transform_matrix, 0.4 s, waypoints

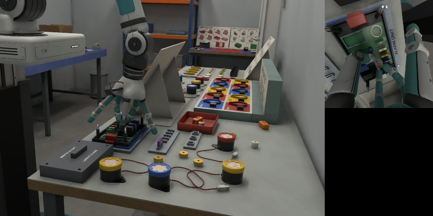R 406 -11 845, -20 0 -98, -30 95 6, 28, tips 0 -23 145, 95 -31 143, 11 15 144, -13 20 147, -100 -33 140. Base. Camera 761 -900 1168, -24 93 -28, 97 26 4
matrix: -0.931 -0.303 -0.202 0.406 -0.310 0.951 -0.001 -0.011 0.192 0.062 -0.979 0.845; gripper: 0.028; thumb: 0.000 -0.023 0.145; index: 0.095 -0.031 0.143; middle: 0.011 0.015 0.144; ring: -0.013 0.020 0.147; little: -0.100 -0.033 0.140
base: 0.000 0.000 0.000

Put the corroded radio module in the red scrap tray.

matrix: -0.931 -0.304 -0.202 0.406 -0.310 0.951 -0.001 -0.011 0.192 0.062 -0.979 0.860; gripper: 0.013; thumb: 0.000 -0.017 0.143; index: 0.094 -0.031 0.143; middle: 0.011 0.015 0.143; ring: -0.009 0.012 0.143
